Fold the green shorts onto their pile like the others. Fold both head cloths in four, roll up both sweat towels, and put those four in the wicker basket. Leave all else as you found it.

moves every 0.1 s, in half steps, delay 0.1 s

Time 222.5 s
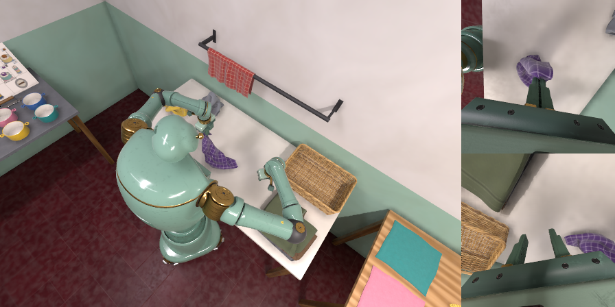C559 R560778376497599517402500483043e573720296 L480760436506600505558492581002e414727468

L465526516497490505500
L467526517498490504500
L467528517498490504500
L466526519496492503500
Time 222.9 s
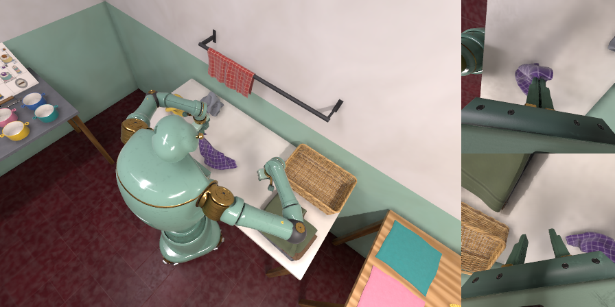C559 R561778376497599517402500483043e573720296 L473766440504600503553495585002e407729468

L466524519496492503500
L464526518498490504500
L465526516498490504500e459518488
L467524517498490504500
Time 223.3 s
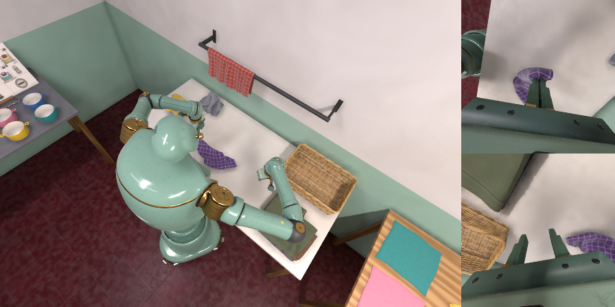C559 R560778376497599517402500483043e573720296 L465773444501600501546499589002e395734465

L468526520499490502500
L468526520500490500500
L466524519500490500500e457514483
L466524519500490500500e458514481
